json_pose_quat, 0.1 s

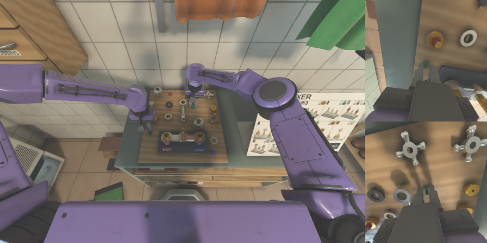R 619 -59 36, 0 0 -100, 0 -100 0, 18. L 452 167 64, 0 0 -100, 0 -100 0, 18. Base. Head 0 57. Camera 120 0 628, 54 0 -84, 0 -100 0
{"right": {"position": [0.619, -0.059, 0.036], "rotation": [0.000, -1.000, 0.001, 0.000], "gripper": 0.018}, "left": {"position": [0.452, 0.167, 0.064], "rotation": [0.000, 1.000, 0.000, -0.001], "gripper": 0.018}, "base": [0.000, 0.000, 0.000], "head": [0.000, 1.000]}

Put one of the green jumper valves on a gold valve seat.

{"right": {"position": [0.619, -0.059, 0.035], "rotation": [0.001, -1.000, 0.001, -0.001], "gripper": 0.000}}
